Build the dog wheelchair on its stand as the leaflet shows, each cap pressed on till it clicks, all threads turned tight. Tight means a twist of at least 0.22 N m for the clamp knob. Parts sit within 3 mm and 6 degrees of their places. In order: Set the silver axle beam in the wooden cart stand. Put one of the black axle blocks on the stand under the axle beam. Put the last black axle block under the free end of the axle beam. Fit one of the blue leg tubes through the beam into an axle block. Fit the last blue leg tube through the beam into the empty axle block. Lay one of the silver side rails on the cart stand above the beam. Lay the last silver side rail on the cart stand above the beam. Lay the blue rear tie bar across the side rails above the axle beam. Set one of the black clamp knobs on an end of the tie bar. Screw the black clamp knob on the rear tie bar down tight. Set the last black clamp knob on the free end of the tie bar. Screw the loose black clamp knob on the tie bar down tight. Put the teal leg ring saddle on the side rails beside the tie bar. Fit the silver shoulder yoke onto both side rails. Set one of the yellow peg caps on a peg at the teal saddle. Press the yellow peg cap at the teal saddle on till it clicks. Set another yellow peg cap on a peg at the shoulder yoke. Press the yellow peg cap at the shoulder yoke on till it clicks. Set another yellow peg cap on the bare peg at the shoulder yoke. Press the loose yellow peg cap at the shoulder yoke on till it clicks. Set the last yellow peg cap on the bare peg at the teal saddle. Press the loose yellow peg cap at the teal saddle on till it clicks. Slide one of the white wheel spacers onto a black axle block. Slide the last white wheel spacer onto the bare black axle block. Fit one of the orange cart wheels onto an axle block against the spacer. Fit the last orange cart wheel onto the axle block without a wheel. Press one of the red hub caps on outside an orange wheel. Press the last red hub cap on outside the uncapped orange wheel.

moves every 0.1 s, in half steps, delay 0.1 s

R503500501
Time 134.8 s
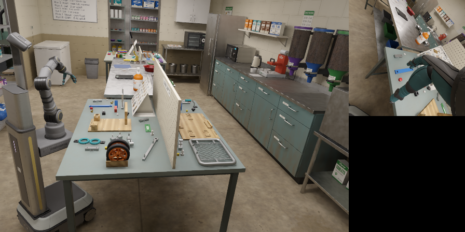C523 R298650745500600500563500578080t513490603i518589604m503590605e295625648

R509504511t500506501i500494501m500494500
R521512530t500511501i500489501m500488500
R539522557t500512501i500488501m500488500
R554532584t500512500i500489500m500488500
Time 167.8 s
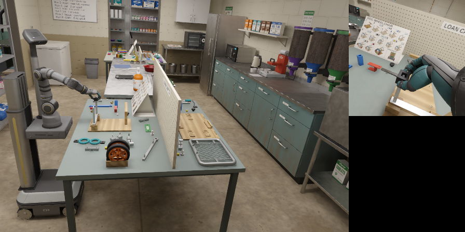C523 R366661694509585552598484509023t513520605i518556605m504557606e268623702

R502550499
R502556499
R500558500
R500558500
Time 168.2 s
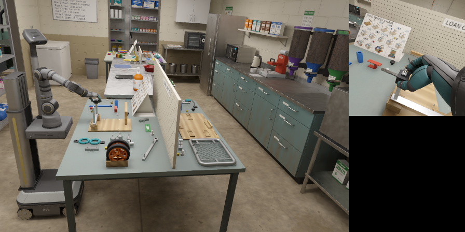C523 R366668694509585552598484509023t513520605i518556605m504557606e269623702

R502558499
R502558499
R502558499
R500558500
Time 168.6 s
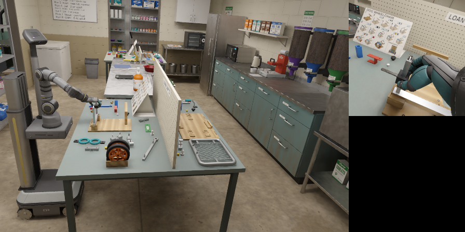C523 R366678694509585552598484509023t513520605i518556605m504557606e272623702

R500554500
R502546499
R502530499
hold
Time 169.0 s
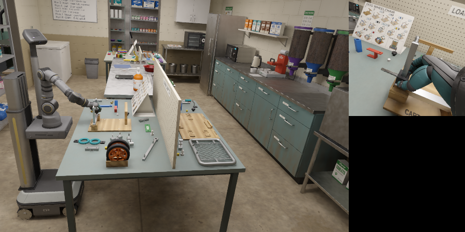C523 R366687694509585552598484509023t513520605i518556605m504557606e275623702

hold
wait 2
Rt501508498i500496499m500497499
Rt500501500i500499500m500499500
Rt500499500i500501500m500501500
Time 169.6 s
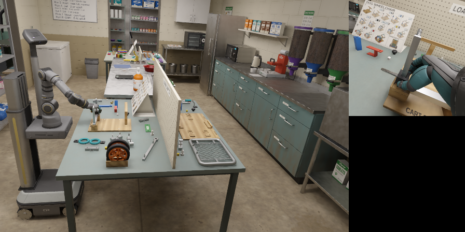C523 R366688694509585552598484509024t513520605i518557605m504557606e275623702

Rt500499500i500502500m500502500
Rt500498500i500502500m500503500
Rt500498500i500503500m500503500
Rt500493500i500508500m500508500
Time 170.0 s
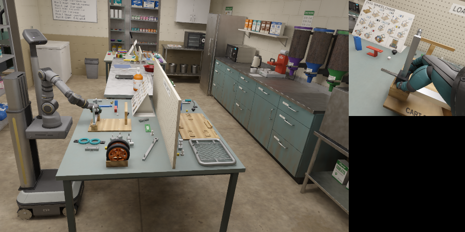C523 R366688694509585552598484509029t513518605i518559605m504559606e275623702

hold
hold
hold
hold
hold
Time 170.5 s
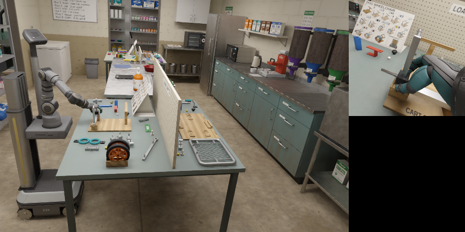C523 R366688694509585552598484509043t513511605i518567605m504567606e275623702

R500490494
R498472484
R497450477
R497434477
R498426484
